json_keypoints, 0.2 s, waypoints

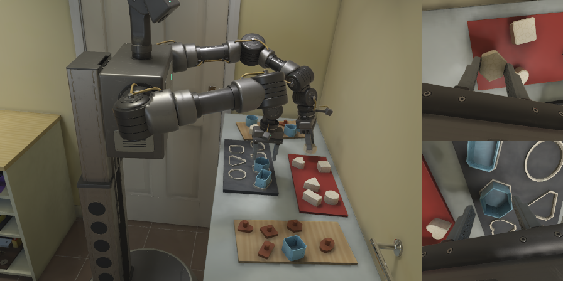R 496 61 939, 0 0 -100, -100 3 0, 64. L 702 163 945, 25 -11 -96, -41 -91 0, 42. Base. Camera 233 -1112 1647, 4 88 -48, 100 -2 5
{"right": {"points": [496.3, 61.1, 1058.6, 538.3, 59.3, 938.6, 453.9, 62.0, 938.7]}, "left": {"points": [671.3, 176.6, 1060.0, 689.1, 135.1, 944.6, 714.5, 191.3, 944.8]}, "base": [0.0, 0.0, 0.000]}

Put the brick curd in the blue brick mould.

{"right": {"points": [518.1, 34.4, 1063.7, 555.1, 36.4, 943.7, 480.8, 31.0, 943.8]}, "left": {"points": [640.1, 163.4, 1089.2, 657.0, 121.6, 973.9, 683.5, 177.0, 974.0]}}
